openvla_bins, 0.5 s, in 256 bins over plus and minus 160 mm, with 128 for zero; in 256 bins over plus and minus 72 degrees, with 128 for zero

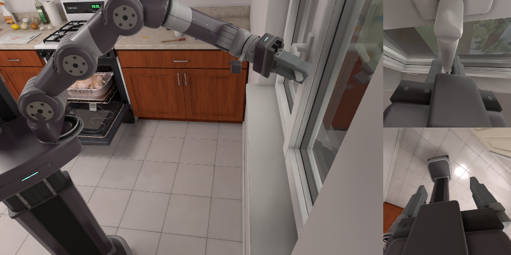R -498 287 338, 7 75 66, -80 43 -41, 94. L 263 -130 594, 75 53 -41, -13 -48 -86, 23. Camera 1757, -7 -75 -66

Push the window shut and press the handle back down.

128 129 127 128 128 128 255 130 137 154 163 130 123 0
